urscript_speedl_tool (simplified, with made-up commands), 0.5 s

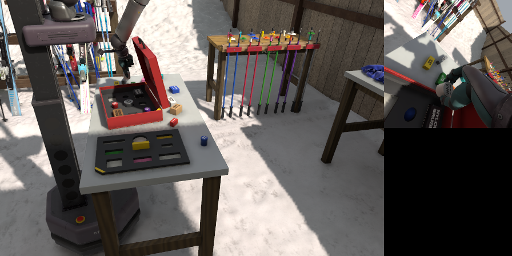R -352 565 1483, 17 98 4, -22 0 98, 31, tips 15 22 124, 24 69 125, 6 69 125, -10 42 56, -22 42 51. Base. Camera 1471, 1 52 85, 100 -3 0

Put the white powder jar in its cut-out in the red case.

speedl(in_tool([-0.089, -0.206, 0.084, 0.09, 0.00, 0.44]), a=5)
rq_move(211)
set_thumb([0.000, 0.000, 0.000])
set_index([0.000, 0.000, 0.000])
set_middle([0.000, 0.000, 0.000])
set_ring([0.000, 0.000, 0.000])
set_little([0.000, 0.000, 0.000])
set_base([0.000, 0.000, 0.000])
